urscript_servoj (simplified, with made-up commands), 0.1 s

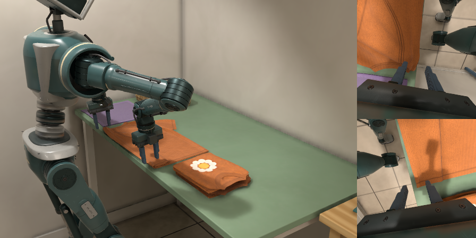R joints 81 57 -124 137 -133 66 -2, 270 -210 844, 10 1 -100, 99 5 10, 46. L joints 65 62 -110 139 45 -73 170, 250 212 843, 8 -1 -100, -99 12 -8, 46. Torso joints 447. Base. Camera -414 -1523 1579, 49 79 -36, 85 -53 -1
right: servoj([1.4085, 1.0020, -2.1714, 2.3840, -2.3155, 1.1563, -0.0284])
right: rq_move(148)
left: servoj([1.1365, 1.0897, -1.9151, 2.4251, 0.7803, -1.2683, 2.9586])
left: rq_move(147)
set_torso([0.447])
set_base([0.000, 0.000, 0.0000])

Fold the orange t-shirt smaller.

right: servoj([1.4553, 1.0110, -2.1485, 2.4088, -2.2443, 1.1884, -0.0594])
left: servoj([1.1732, 1.0983, -1.8862, 2.4576, 0.8353, -1.3104, 2.9447])
